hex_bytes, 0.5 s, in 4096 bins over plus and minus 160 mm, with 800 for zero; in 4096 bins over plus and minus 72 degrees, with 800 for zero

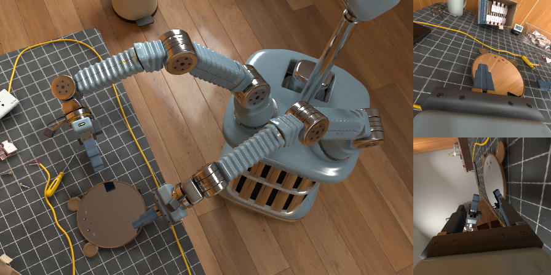R -202 1153 436, 41 26 -88, -11 97 23, 75. L -82 1167 281, -81 43 -41, -50 -12 85, 0. Camera 1236, 7 91 41, 100 -8 0

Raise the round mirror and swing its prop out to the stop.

80091C90580080080033C6BD7CB91D800800800FFF
